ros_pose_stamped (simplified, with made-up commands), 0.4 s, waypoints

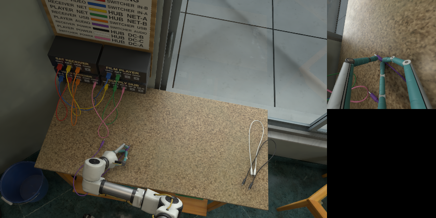R 526 -69 18, 57 -34 -75, -64 38 -66, 11, tips 0 -19 199, 8 5 200, -4 6 199. Base. Camera 99 -202 1419, 45 -3 -89, 11 -99 8
pose: {position: {x: 0.5255, y: -0.0691, z: 0.0184}, orientation: {x: -0.462, y: 0.813, z: -0.308, w: 0.173}}
gripper: {position: 0.0112}
thumb: {thumb_x: 0.0000, thumb_y: -0.0193, thumb_z: 0.1995}
index: {index_x: 0.0076, index_y: 0.0050, index_z: 0.1996}
middle: {middle_x: -0.0043, middle_y: 0.0063, middle_z: 0.1985}
base: {forward: 0.0000, left: 0.0000, turn_left: 0.000}

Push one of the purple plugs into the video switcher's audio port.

pose: {position: {x: 0.5256, y: -0.0695, z: 0.0201}, orientation: {x: -0.462, y: 0.813, z: -0.308, w: 0.173}}
gripper: {position: 0.0122}
thumb: {thumb_x: 0.0000, thumb_y: -0.0178, thumb_z: 0.1995}
index: {index_x: 0.0085, index_y: 0.0058, index_z: 0.1996}
middle: {middle_x: -0.0050, middle_y: 0.0061, middle_z: 0.1986}
base: {forward: 0.0000, left: -0.0001, turn_left: 0.000}
